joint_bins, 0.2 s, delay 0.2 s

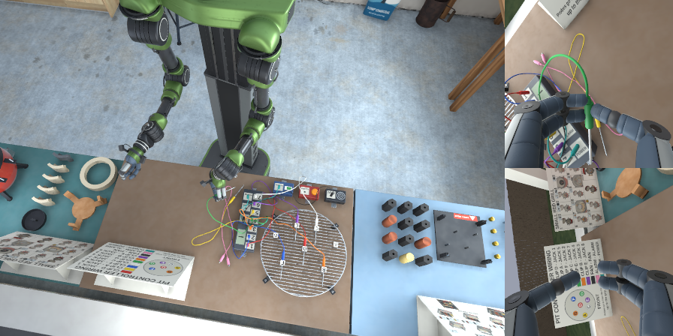R joints -12 -20 121 -69 -17 -121, 551 -199 1112, 81 -15 -57, -58 -7 -81, 22, tips 0 -20 129, 12 20 131, -12 19 131. L joints -2 -13 120 29 -105 56, 438 166 994, 45 4 -89, -53 -79 -31, 4, tips 0 11 126, 12 -10 130, -12 -10 130. Torso joints 778. Base. Camera 814 513 2389, -38 -16 -91, -39 92 0

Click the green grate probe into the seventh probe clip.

128 128 128 128 128 128 45 128 128 128 128 128 128 128 128 128 157 120 147 111 120 64 0 128 128 128 128 128 128 128 128 128 128 128 128 128
